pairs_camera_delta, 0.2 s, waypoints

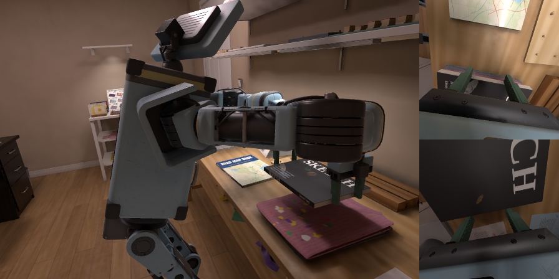R 389 163 676, 8 96 27, 95 -16 28, 70. L 299 85 940, 6 94 35, 95 -17 27, 70. Base. Camera 535, -7 -95 -31

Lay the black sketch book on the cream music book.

R: position x=-10 y=-21 z=+7 rotation rx=+1.4 ry=+1.7 rz=+0.9 | L: position x=+4 y=-18 z=-8 rotation rx=-1.1 ry=+2.7 rz=+0.5 grip=+1 | base forward=+0 left=+0 turn_left=+0.0
